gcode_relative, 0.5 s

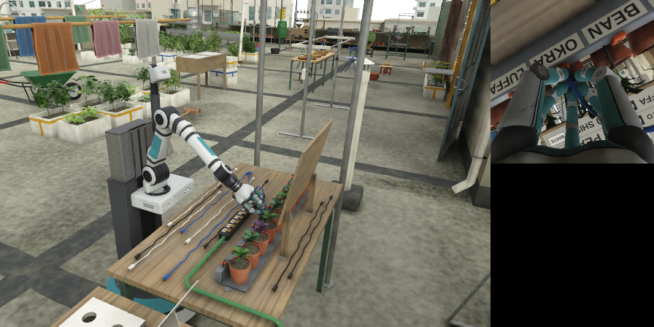R 706 -47 100, 73 17 -66, 64 17 75, 17, tips 0 -23 147, 19 -6 147, 9 11 147, -8 10 147, -14 -5 146. Base. Camera 1239 -1428 983, -38 83 -40, 91 42 3

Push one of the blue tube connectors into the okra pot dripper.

G91 G1 X0.0 Y0.1 Z-1.4 A0.0 B0.0 C0.0 S41.3
M100 (thumb) 0.0 30.3 -25.0
M100 (index) -36.2 11.7 -40.7
M100 (middle) -22.2 -29.4 -46.9
M100 (ring) 21.7 -29.6 -46.3
M100 (little) 35.7 11.3 -45.8
